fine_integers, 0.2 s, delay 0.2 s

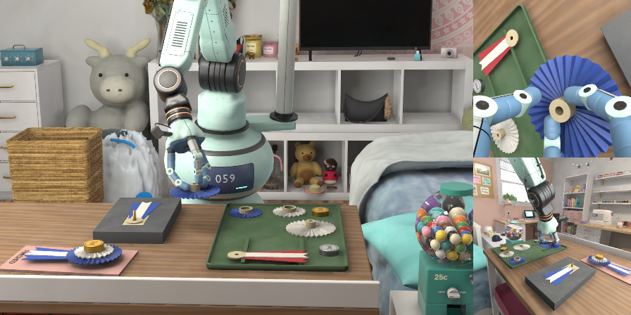R 506 -184 124, 57 12 -81, -80 -14 -58, 27, tips 0 -21 147, 19 11 146, -18 11 147. Camera 2227 -486 599, -95 22 -23, 23 97 -2
50582,-18390,12378,-20025,16746,-5203,2710,0,-2127,14656,1921,1122,14650,-1830,1058,14669

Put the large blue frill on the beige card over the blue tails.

49544,-25147,12137,-18420,19063,-5973,2495,0,-2123,14696,1778,1084,14598,-1723,1056,14655
